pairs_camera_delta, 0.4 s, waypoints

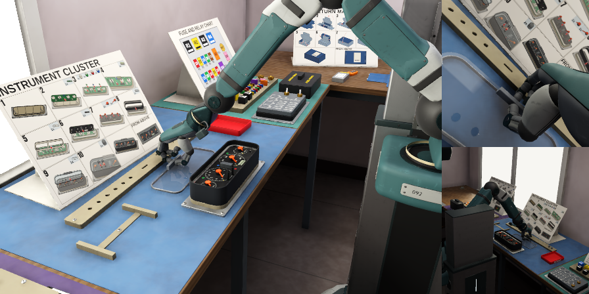R -126 49 1081, -5 89 45, -94 -20 28, 0, tips 18 35 106, 19 55 107, 7 44 72. Base. Camera 514, -1 -90 -43

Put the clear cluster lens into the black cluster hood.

position x=+0 y=-18 z=-9 rotation rx=+0.1 ry=+0.0 rz=+0.0 grip=+1 thumb thumb_x=+2 thumb_y=+14 thumb_z=-7 index index_x=+3 index_y=-12 index_z=-7 middle middle_x=+0 middle_y=+0 middle_z=-4 | base forward=+0 left=+0 turn_left=+0.0
